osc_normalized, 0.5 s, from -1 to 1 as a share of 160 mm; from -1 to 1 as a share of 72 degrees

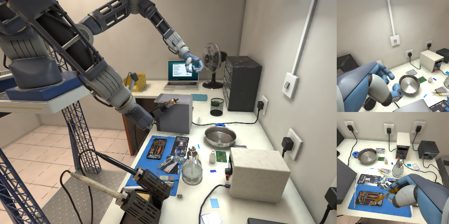R 614 -151 222, -18 66 -73, 82 -31 -48, 0, tips 20 36 102, 20 49 106, 4 41 103, -9 32 50. L 763 182 318, 3 -60 -80, -100 -6 1, 7, tips 15 -25 90, 15 -53 91, 6 -36 61, -8 -34 54. Camera 813 -630 516, -21 87 -45, 98 20 -6

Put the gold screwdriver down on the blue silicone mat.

[0.326, 0.179, 0.151, 0.041, -0.369, 0.097, 1.00, 0.000, 0.000, 0.000, 0.000, 0.000, 0.000, 0.000, 0.000, 0.000, 0.000, 0.000, 0.000, -0.253, -0.695, 0.051, -0.069, -0.008, -0.033, 0.86, 0.000, 0.000, 0.000, 0.000, 0.000, 0.000, 0.000, 0.000, 0.000, 0.000, 0.000, 0.000]
